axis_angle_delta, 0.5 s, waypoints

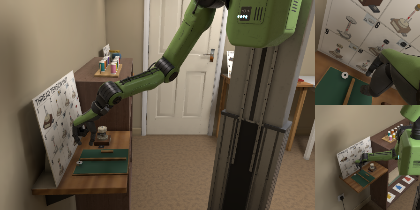R 439 -435 78, -1 1 -100, 63 -78 -2, 15, tips 15 26 125, 15 68 126, 7 43 75, -10 40 67. Base. Camera 849 270 516, -72 -61 -34, -66 75 4

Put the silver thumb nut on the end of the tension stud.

position: 4.4 2.4 -2.2; rotation: -0.10 -0.07 0.99 12.6; gripper: 1.5; thumb: 0.0 0.0 0.0; index: 0.0 0.0 0.0; middle: 0.0 0.0 0.0; ring: 0.0 0.0 0.0
base: 0.0 0.0 0.0
